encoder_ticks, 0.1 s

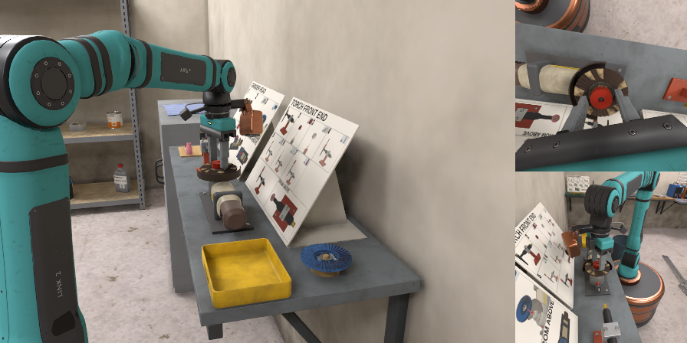R joints -58 0 99 0 81 31, 371 504 118, 0 0 -100, -45 89 0, 48. Camera 316 -582 445, 14 94 -31, 99 -15 0
1384,2043,3180,2049,2969,2406,48

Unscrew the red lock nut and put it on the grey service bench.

1382,2043,3180,2048,2968,2789,48
